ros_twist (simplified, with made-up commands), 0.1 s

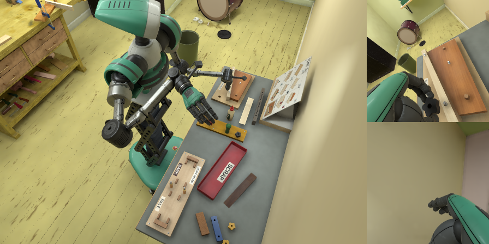R 479 -297 610, 81 -14 -57, 32 -71 63, 96, tips 15 -12 123, 21 106 124, 4 106 125, -13 107 122, -28 104 102. L 395 346 125, 3 0 -100, 24 -97 1, 29, tips 15 -25 124, 24 -68 125, 7 -69 125, -10 -43 56, -22 -42 51. Base. Camera 627 -888 1375, -25 54 -81, 91 42 0

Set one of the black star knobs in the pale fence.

right_twist: {linear: {x: 0.000, y: 0.000, z: 0.000}, angular: {x: 0.00, y: 0.00, z: 0.00}}
right_gripper: {position: 0.096}
right_thumb: {thumb_x: 0.000, thumb_y: 0.000, thumb_z: 0.000}
right_index: {index_x: 0.000, index_y: 0.000, index_z: 0.000}
right_middle: {middle_x: 0.000, middle_y: 0.000, middle_z: 0.000}
right_ring: {ring_x: 0.000, ring_y: 0.000, ring_z: 0.000}
right_little: {little_x: 0.000, little_y: 0.000, little_z: 0.000}
left_twist: {linear: {x: 0.024, y: 0.021, z: -0.078}, angular: {x: -0.01, y: 0.00, z: 0.25}}
left_gripper: {position: 0.014}
left_thumb: {thumb_x: 0.000, thumb_y: 0.000, thumb_z: 0.000}
left_index: {index_x: 0.000, index_y: 0.000, index_z: 0.000}
left_middle: {middle_x: 0.000, middle_y: 0.000, middle_z: 0.000}
left_ring: {ring_x: 0.000, ring_y: 0.000, ring_z: 0.000}
left_little: {little_x: 0.000, little_y: 0.000, little_z: 0.000}
cmd_vel: {linear: {x: 0.000, y: 0.000}, angular: {z: 0.00}}
